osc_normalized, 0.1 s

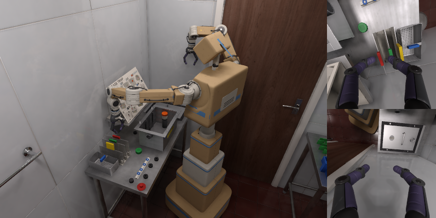R 427 -278 507, 0 0 -100, 91 42 0, 55, tips 0 -36 146, 0 35 146. L 388 538 249, 0 -1 -100, -15 99 -1, 28, tips 0 23 146, 0 -22 147. Base. Camera -631 1121 1173, 59 -59 -55, -71 -70 0

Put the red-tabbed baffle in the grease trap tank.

[0.000, 0.000, 0.000, 0.000, 0.000, 0.000, 0.13, 0.000, 0.000, 0.000, 0.000, 0.000, 0.000, 0.081, -0.008, -0.035, 0.002, 0.003, 0.099, 0.56, 0.000, 0.000, 0.000, 0.000, 0.000, 0.000, 0.000, 0.000, 0.000]
